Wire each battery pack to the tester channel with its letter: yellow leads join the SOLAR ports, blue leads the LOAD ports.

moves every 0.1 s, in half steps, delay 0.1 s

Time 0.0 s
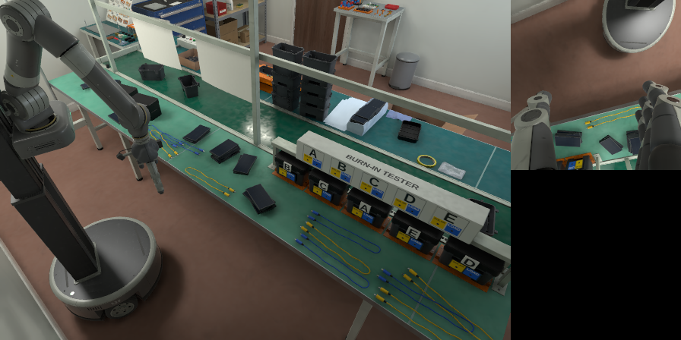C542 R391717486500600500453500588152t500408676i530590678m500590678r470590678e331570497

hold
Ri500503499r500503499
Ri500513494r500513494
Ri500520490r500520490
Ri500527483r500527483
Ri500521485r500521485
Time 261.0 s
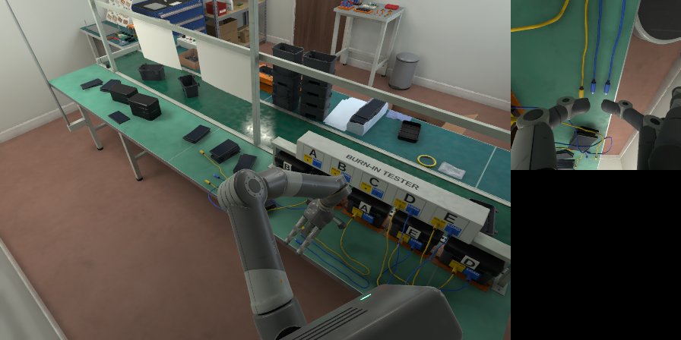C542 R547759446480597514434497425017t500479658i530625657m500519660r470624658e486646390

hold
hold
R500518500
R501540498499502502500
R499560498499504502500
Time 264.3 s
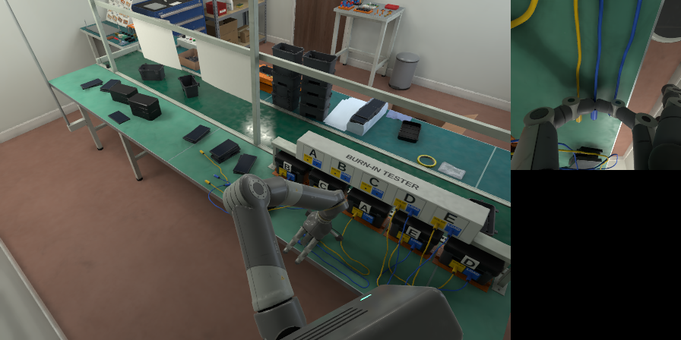C542 R547776446479597514432496427000t500486658i530614666m500508661r470618663e488656396

R500446500r500499500
R500456500i500496503
R500474500i500495503r500502499
Ri500496502
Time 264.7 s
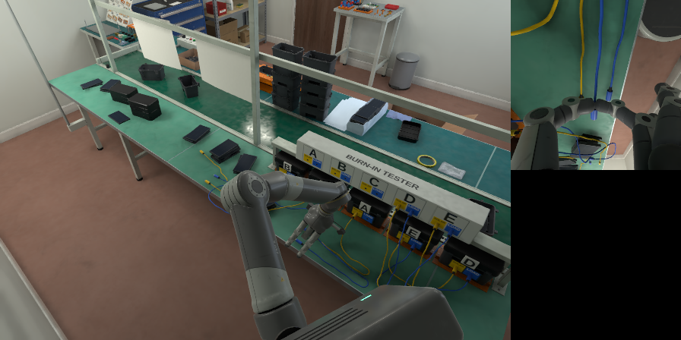C542 R547766446479597514432496427000t500486659i530607670m500508661r470609670e488649392

R500498500i500499500
Ri500499500r500501499
Ri500498501
Rr500499501
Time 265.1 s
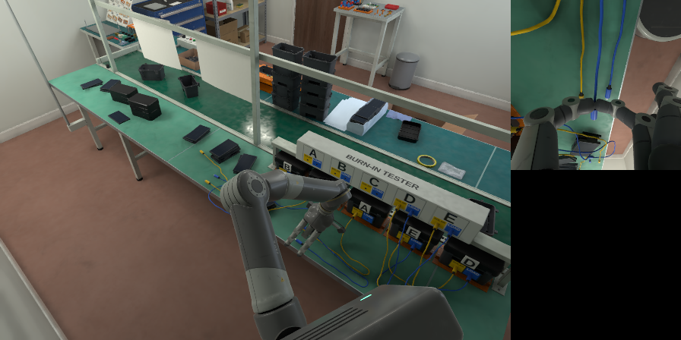C542 R547764446479597514432496427000t500486659i530603672m500508661r470611668e488649392

Rr500497502
R500496500
R502478501500502500500r500499500
R506456500500506500500r500499500
R524438496499524502500r500498501e503470482
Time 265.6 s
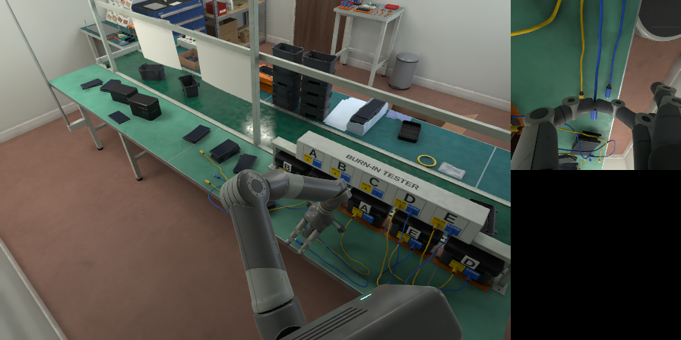C542 R547762446479597514431496428000t500486659i530601673m500508661r470608670e488647391

R541432492497542503500r500495503
R556446492497554503500
R562468492499560504500i500502499r500498501
R564484492499564504500i500504498r500500499
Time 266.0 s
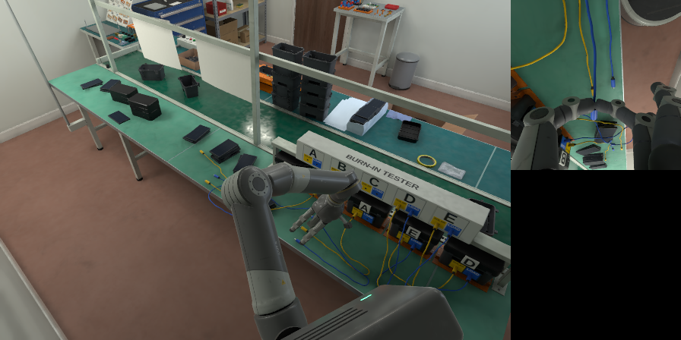C542 R556749445483597518414494450000t500486659i530601673m500508661r470605672e490641388

R562492492499564504500i500505497r500503498
R563500490501562504500i500505497r500505497
R565508490501562504500i500505497r500505497e517512515
R564520492501562502500i500505497r500504498e515522521
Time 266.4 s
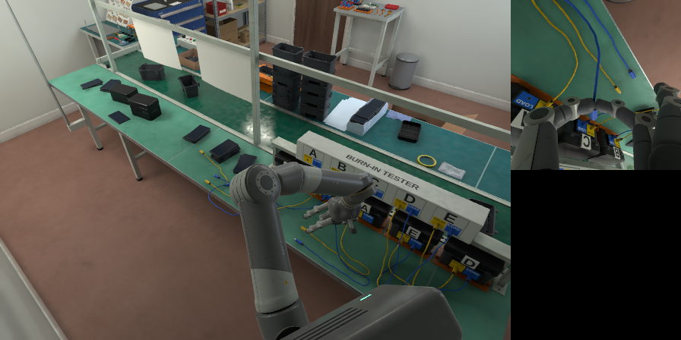C542 R570747443490596525401490497000t500486659i530606670m500508661r470607670e495640388

R562536494501562502500r500503498e517528523
R561562496503560503500e523542529
R562580500503556503500e530554535
R556572515502540501500
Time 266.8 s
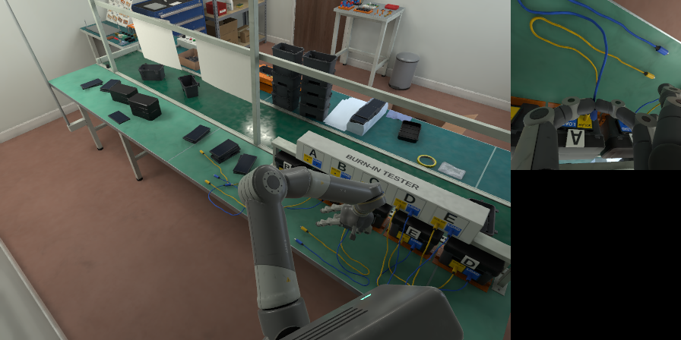C542 R585755442500596529411487544000t500486659i530611668m500508661r470611668e500647394

R549554527500522500500
R533532525
R518514517
R506504510502500499500i500501499
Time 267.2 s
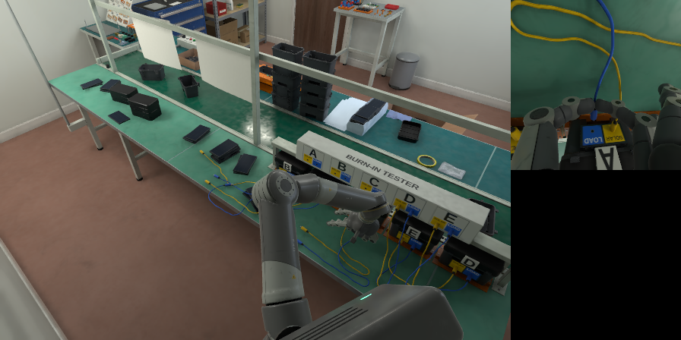C542 R596768446505596528422486561000t500486659i530611668m500508661r470611667e508657400

Ri500499500r500499501
Ri500496503r500496503
Ri500494504r500494504
Ri500494504
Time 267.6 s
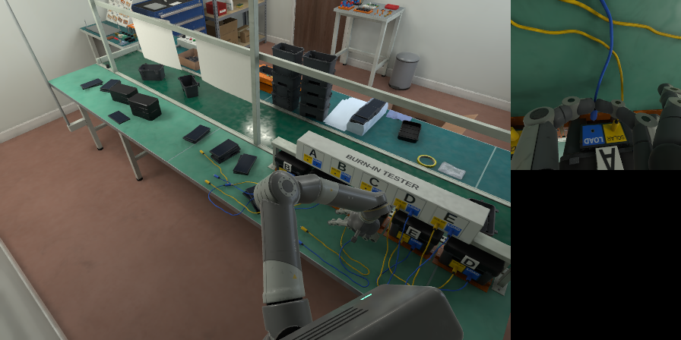C542 R596769447505595529422485561000t500486659i530610668m500508661r470610668e509658401

Rr500496502
Ri500497502r500497502
hold
R502498501i500498501r500498501
R510494511498500501500
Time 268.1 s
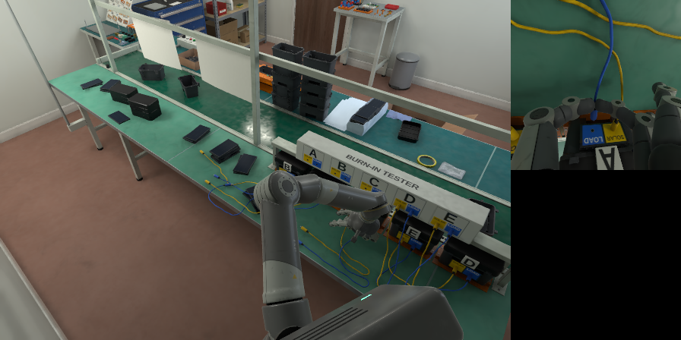C542 R596769447505595529422485561000t500486659i530603673m500508661r470604672e509658401

R518490519495498503500
R521490522493498502500
R521492522495500503500
R514498518
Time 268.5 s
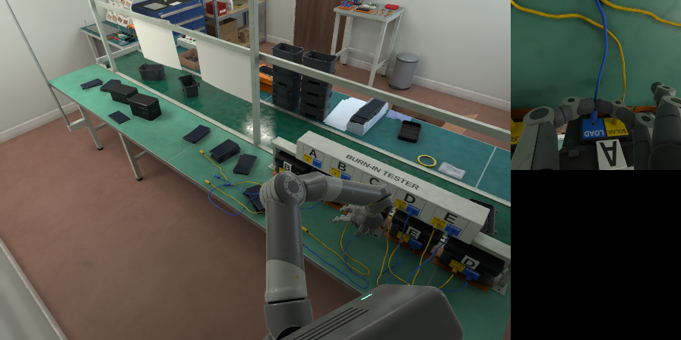C542 R600767452503597526422487561000t500486659i530602673m500508661r470602673e513659401

R511506513
R507508512
R507508512
R508504510500500500500
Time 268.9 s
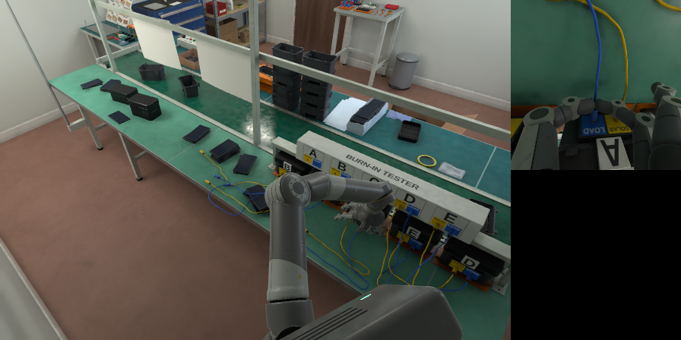C542 R602768455503597525422486561000t500486659i530602673m500508661r470602673e517661402

R506498508
R504496507m500493496
R502494509t500505497i500499500r500499500
R507494512m500492495
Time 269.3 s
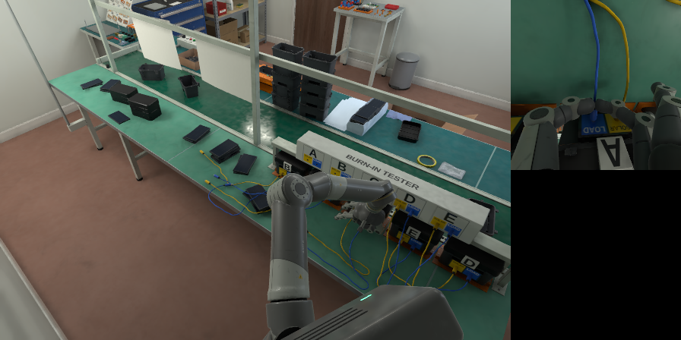C542 R603768456502597525422486561000t500486659i530602673m500508661r470602673e518662403

R512494516m500491495
R514494516t500506496m500490494
R512496516t500507496m500489494
Rt500507495i500499501m500488493r500499501
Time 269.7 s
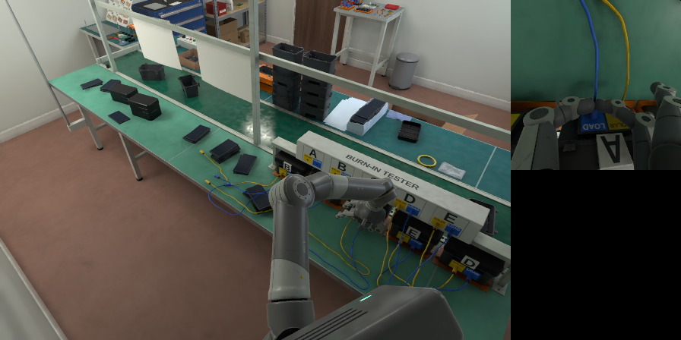C542 R604768457502597524422486561000t500486659i530601673m500508661r470601673e519663403

Rt500508495i500498501r500498501
Ri500497502m500487492r500497502
Ri500496502r500496502
hold
Ri500497501r500497501
R509496513
R502496507
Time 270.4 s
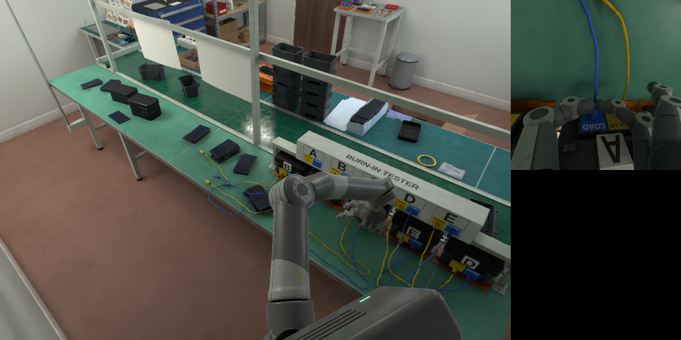C542 R604768457502597524422486561000t500486659i530596676m500508661r470596675e520663403

R496498499
R497500497t500505496i500508496m500493494r500507497
Rt500499498i500520489m500503498r500517491
Rt500494499i500522487m500510499r500522487
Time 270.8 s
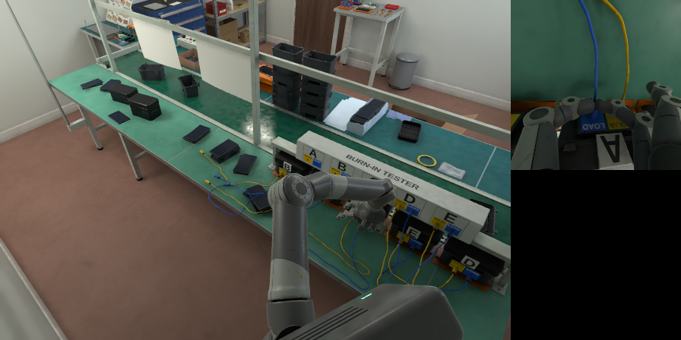C542 R604768457503597525422486561000t500486659i530597675m500508661r470597675e519662403

Rt500493500i500519487m500511500
Ri500512490r500514489
Rt500497500i500507494m500503501
Rt500499500
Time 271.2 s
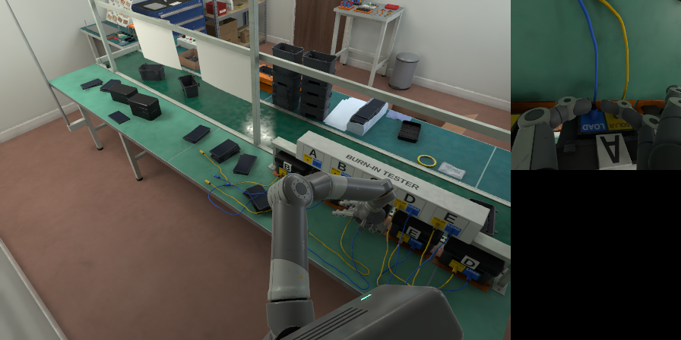C542 R604768457503597525422486561015t500480658i530621660m500518660r470619662e518662403

hold
hold
R487494486
R475488471
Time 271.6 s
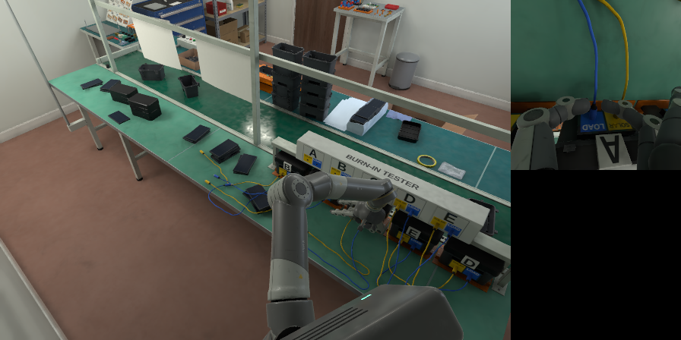C542 R603767457503597525422486561017t500479658i530625657m500519660r470624657e518662403

R461472461500498500500e456468488
R452460454498492499500
R435454470499472498500
R424454488499452498500
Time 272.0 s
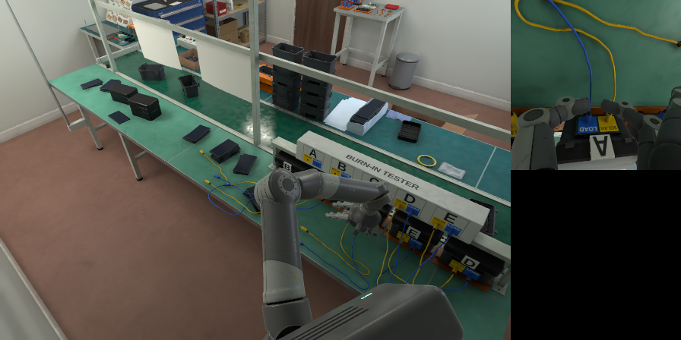C542 R594761448502597525419487557017t500479658i530625657m500519660r470624657e509655400

R424466505497440497500
R428480514497436495500
R429490516499436496500
R430496515501436496500e472496490
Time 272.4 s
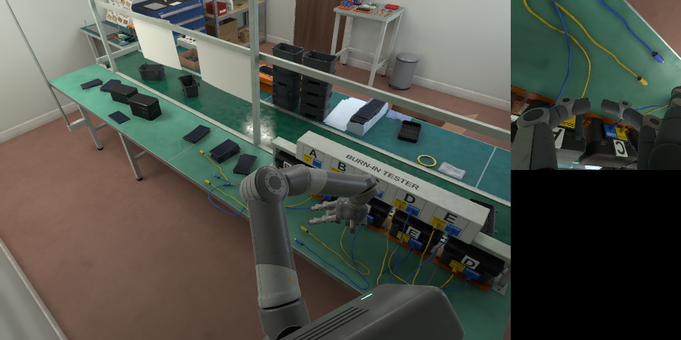C542 R577754449494597524402491515017t500479658i530625657m500519660r470624657e500647395

R429500516501438496500
R429506516501438496500
R431512517503438497500
R432516515502440499500
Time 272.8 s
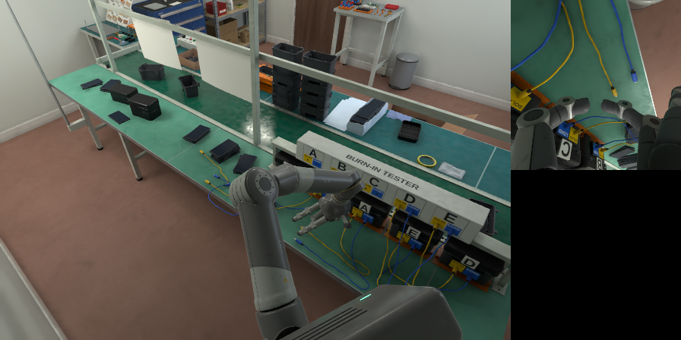C542 R561755452487597520406494466017t500479658i530625657m500519660r470624657e494647393

R441516513502448499500
R456516511502460499500
R471512507502476501500
R485506502502488501500
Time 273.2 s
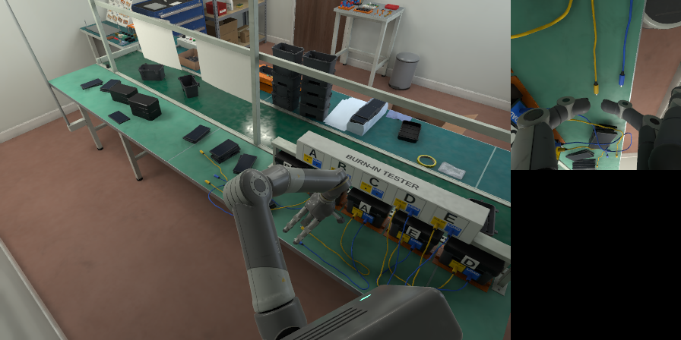C542 R549759455482597516424496435017t500479658i530625657m500519660r470624657e490648392

R496502501
R500500500500498500500
hold
hold
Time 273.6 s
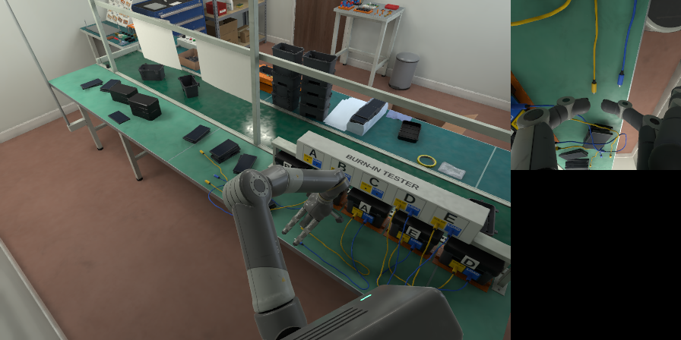C542 R548759455481597516427497432017t500479658i530625657m500519660r470624657e489648392

hold
R500520500
R500542500500498500500e498528516
R500562500e500542523
R500572500500496500500
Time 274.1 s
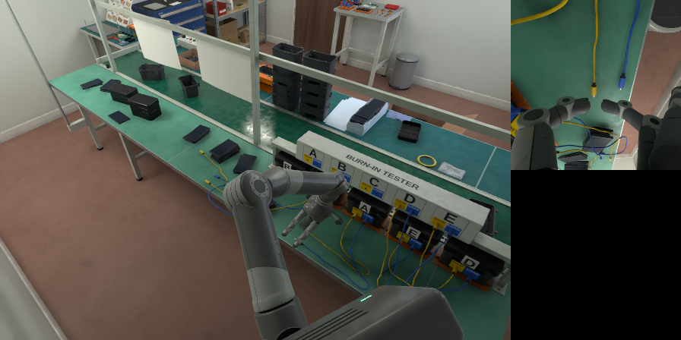C542 R548764455481597515427497431017t500479658i530625657m500519660r470624657e489651394

R501562498
R500542500
R501526498
R500516500
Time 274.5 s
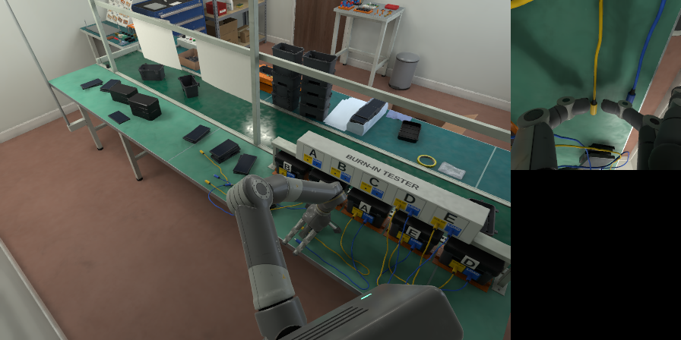C542 R548777455481597515429496430017t500479658i530625657m500519660r470624657e490659398

R500508500
hold
hold
Rt500505500m500495500
hold
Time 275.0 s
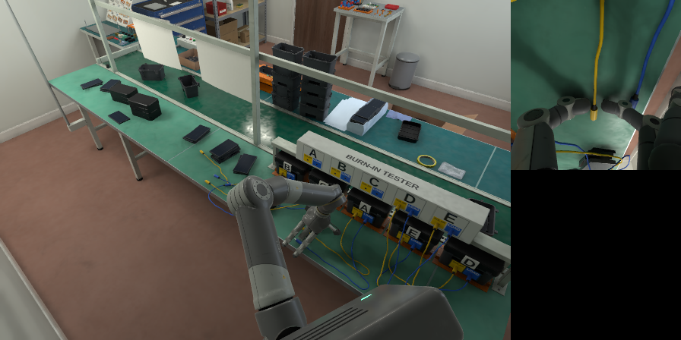C542 R548779455481597515429497430016t500479658i530625657m500519660r470624657e491660399

Rm500495499
Rt500504501m500495500
Rt500503500m500495500
Rt500503500m500495500
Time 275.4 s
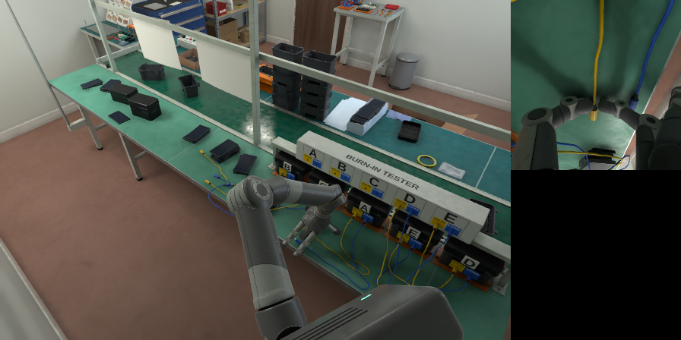C542 R548779455481597515429497430006t500484658i530625657m500513660r470624657e491660399

Rt500504500m500495500
Rt500501500m500495500
Rt500503499i500498502m500494497r500498502
Rt500503498i500496504m500494496r500495504
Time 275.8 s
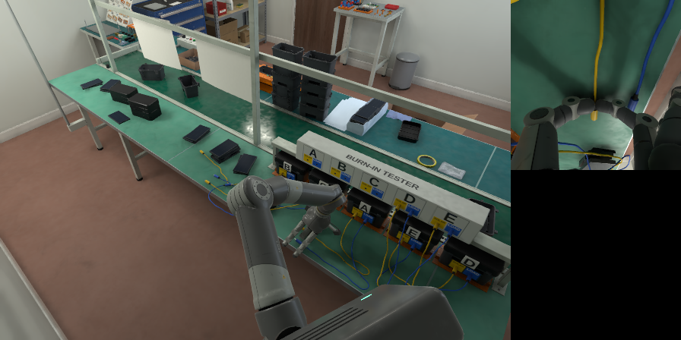C542 R548779455481597515429497430000t500486658i530625657m500509661r470624657e491660399

R500498500t500504498r500494505
R500488500i500497503r500495504
R500478500i500498502r500495504
R500470500i500497502r500494504
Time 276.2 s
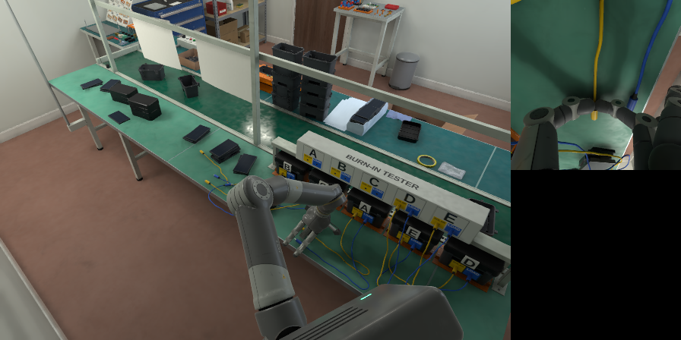C542 R548778455481597515429497430000t500486658i530621660m500508661r470619662e491660398

R500460500i500496503r500494505
R500446500i500496503r500493505
R500448500i500494504
R498466499i500494504r500499501
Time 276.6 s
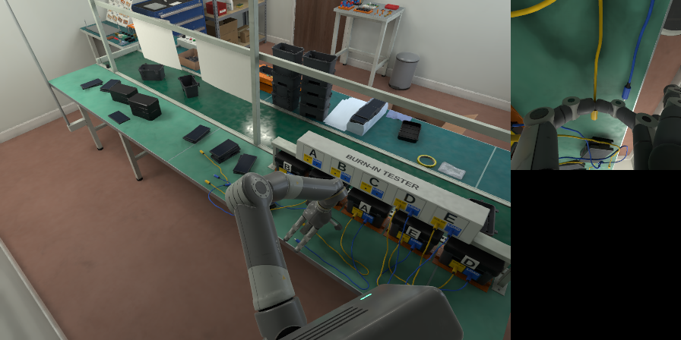C542 R548769455481597515429497430000t500486658i530617664m500508661r470612667e490654396

R500484500i500495503r500499501
Ri500495503r500499500
Ri500496503r500502498
R500500500i500497502r500501499
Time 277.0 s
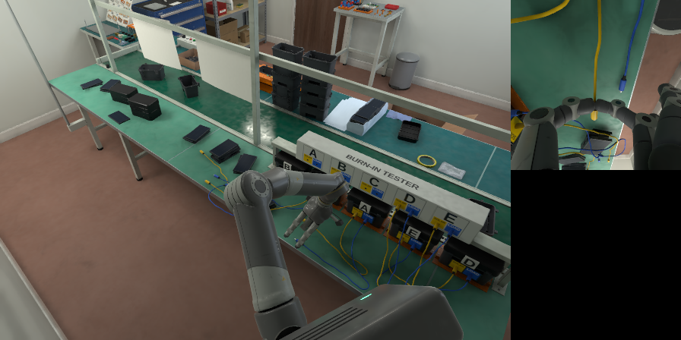C542 R548764455481597515429497430000t500486658i530610668m500508661r470609669e490651394

Rr500497501
hold
hold
R499476502500502500500
R496450507499506502500
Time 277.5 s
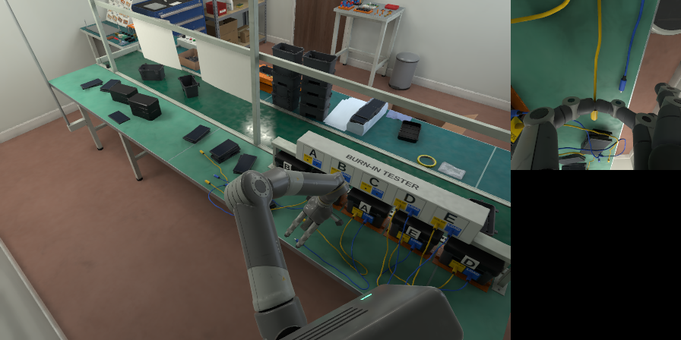C542 R548764455481597515428496430000t500486658i530607670m500508661r470606670e490651394

R488432528499526502500e490474483
R483428549498546501500e482482483
R477438564495558503500r500501500
R475452570497564505500i500502499r500502499
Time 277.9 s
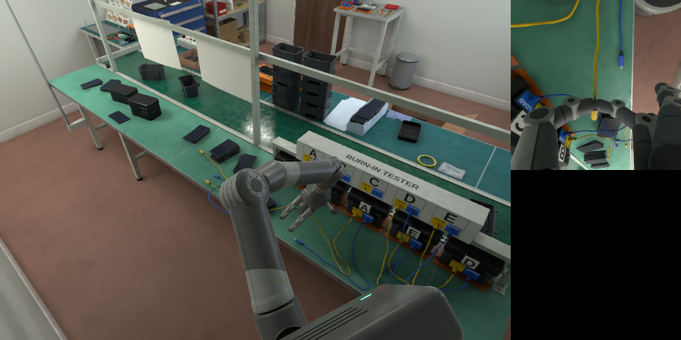C542 R545749463484597518413495450000t500486658i530607670m500508661r470606670e488646390

R475462572497566503500i500503498r500503499
R475464572499566504500i500504497r500503498
R473464571500566506500i500504497r500504498
R475464572500566506500r500503498
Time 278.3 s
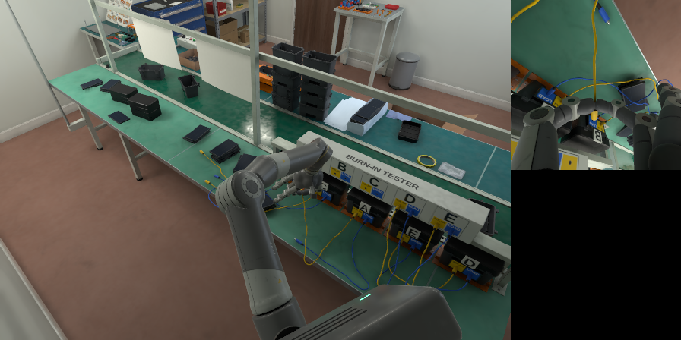C542 R540740479491597523400491499000t500486658i530610668m500508661r470610668e485647390

R475464572501566504500i500503498r500503498
R478468569501564504500
R496480569501552504500
R516498571501536502500
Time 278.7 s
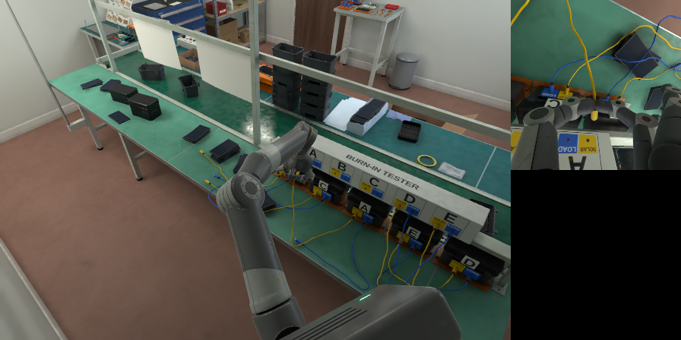C542 R535732495499597525412487546000t500486658i530613666m500508660r470613666e485652393

R521508553501518502500
R516508527
R510502509504500501500
R503502503i500499501r500499500
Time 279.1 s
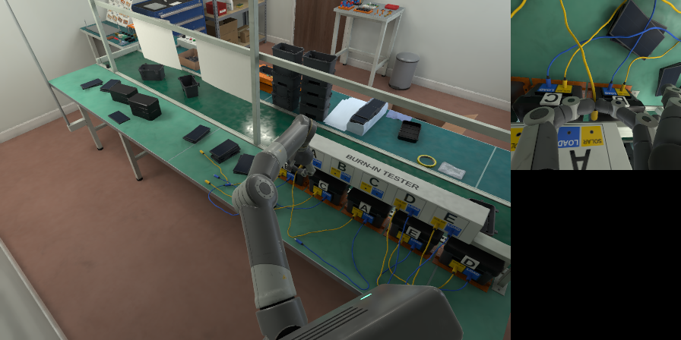C542 R539734505501597525419487557000t500486658i530613666m500508660r470613666e494659399

Ri500497502r500497502
Ri500495503r500496503
Rr500496503
Ri500497502r500496502
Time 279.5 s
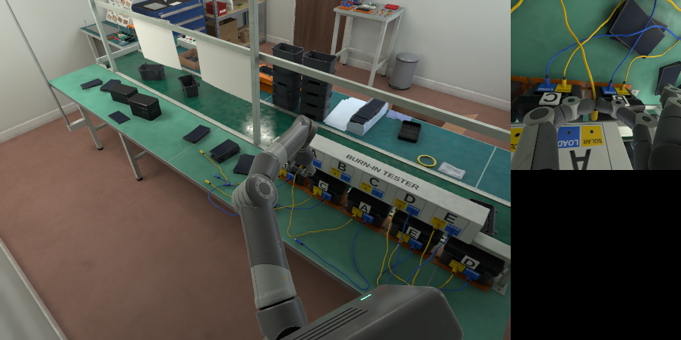C542 R539734505501597526419486556000t500486658i530610668m500508660r470610668e494660399

hold
hold
R510494509
R520490518501500498500
R523492521i500499501r500499501
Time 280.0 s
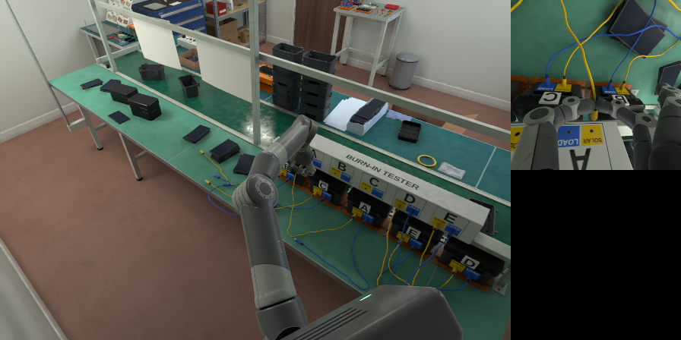C542 R539733506501597526419486556000t500486658i530608669m500508660r470607670e495660400

R520494520
R512498516
R509504513
R505508512
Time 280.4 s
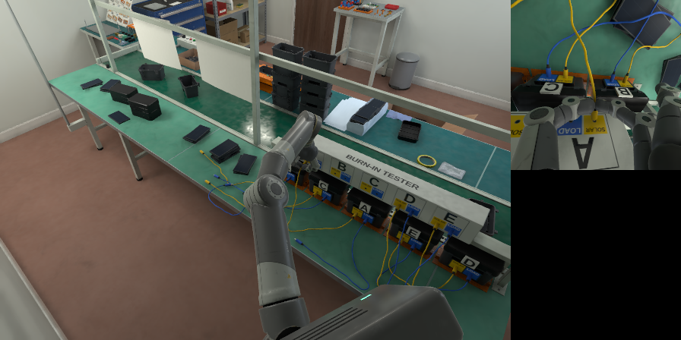C542 R544732510502597526419487556000t500486658i530607670m500508660r470606670e502663402

R505508512
R504502507
R504498507r500501500
R502496509i500501499m500494497r500502499
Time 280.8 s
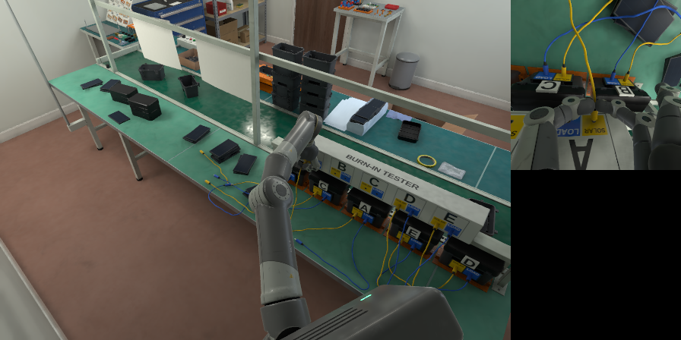C542 R545734512502597526418487556000t500486658i530607670m500508660r470606670e505666403

R499498512
R504496516t500504497m500493496
R512496516t500505497m500492496r500499500
R517496513t500506496i500499500m500491496
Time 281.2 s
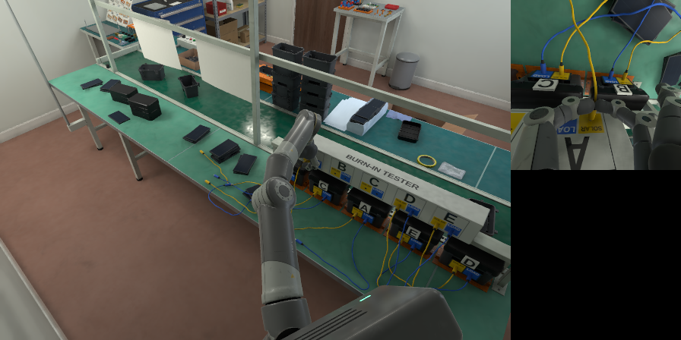C542 R544733514502597526418487556000t500485659i530608670m500508660r470608670e508668404

R515498512t500507496i500499501m500491495
R515496512i500499501m500490495r500499501
Rt500508495i500498501m500490494r500498501
R515496512i500497502m500489494r500497502
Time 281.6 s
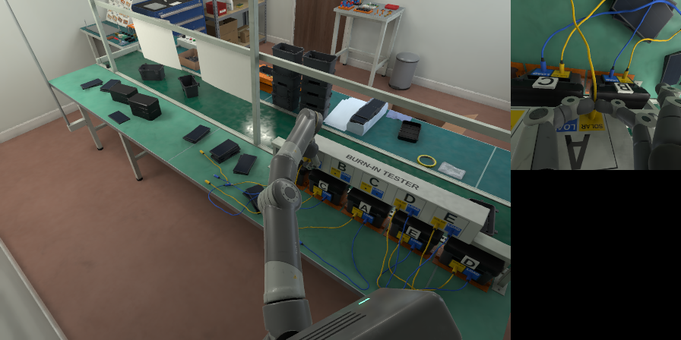C542 R545733515501597525418487556000t500485659i530607670m500507660r470606670e512669405

Rt500509494i500497502m500488493r500497502
Ri500496502r500497502
Rt500510494i500496502m500487492r500496502
R516496510i500496502m500486492r500496502
R507498504t500511493i500496502m500485491r500496502
R499500498
